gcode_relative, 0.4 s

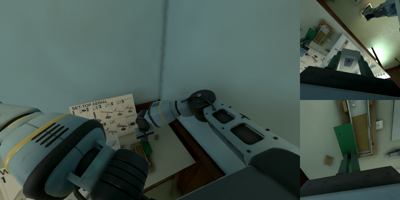R 511 -120 63, 0 -2 -100, -7 100 -2, 9. L 232 34 274, 22 19 -96, -62 79 1, 51. Base. Camera 116 -28 668, 79 -25 -56, -31 -95 0

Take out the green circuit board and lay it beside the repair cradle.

T1 G91 G1 X45.4 Y-31.7 Z-27.2 A0.0 B0.0 C0.0 S6.8
T2 G91 G1 X0.0 Y0.0 Z0.0 A0.0 B0.0 C0.0 S41.2
